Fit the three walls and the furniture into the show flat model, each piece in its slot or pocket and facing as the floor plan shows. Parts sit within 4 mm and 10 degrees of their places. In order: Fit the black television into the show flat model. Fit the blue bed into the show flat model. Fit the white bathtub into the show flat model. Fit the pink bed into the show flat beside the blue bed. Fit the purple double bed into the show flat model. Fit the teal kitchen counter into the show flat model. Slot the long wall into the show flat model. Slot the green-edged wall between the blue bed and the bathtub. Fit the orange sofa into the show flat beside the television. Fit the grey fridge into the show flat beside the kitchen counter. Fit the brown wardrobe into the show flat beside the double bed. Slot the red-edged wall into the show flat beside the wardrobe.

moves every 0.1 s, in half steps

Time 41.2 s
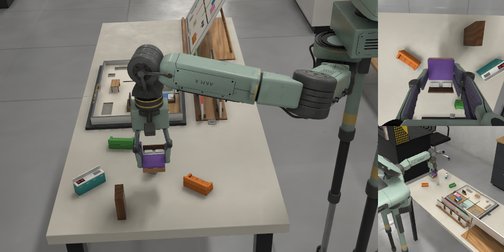C534 R471682492500600499400500497053e560640484

R498472615501530498500
R499490620501532498500e475496514
R498496625503536500500e469502515
R499500620500536500500e464500519
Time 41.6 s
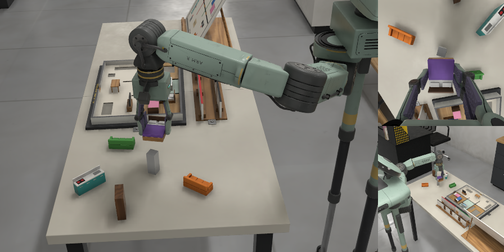C534 R471680519500600499403500522053e555637488

R499502623500538500500
R497500619503538500500
R496500621503540500500
R498500622500540500500
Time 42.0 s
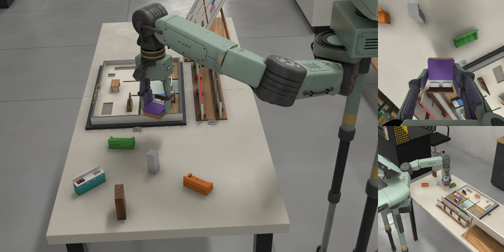C534 R471680546500600499413500550053e545637495

R498500625500542500500
R498500625502542501500
R497500619503540500500
R498500622501542498500
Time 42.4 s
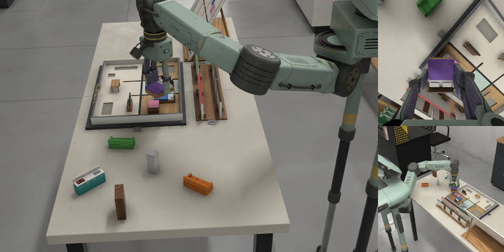C534 R470680573501600499434501575053e532636507

R499500620500540500500
R499500623502540501500e445508576
R499500620502538501500e448510581
R498502622502536501500
